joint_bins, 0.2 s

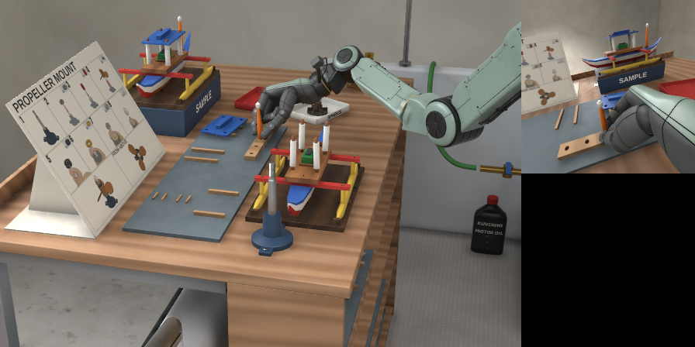R joints 32 35 66 47 -70 -1, 767 -198 41, 23 67 -71, 95 -32 0, 0, tips 19 43 149, 22 69 150, 8 53 77, -13 50 69. Torso joints 576. Base. Camera -31 1499 804, 39 -82 -42, -91 -42 -1

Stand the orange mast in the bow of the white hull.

128 128 134 126 123 133 0 129 130 128 129 126 127 128 129 128 128 129 128 128 128 128 128
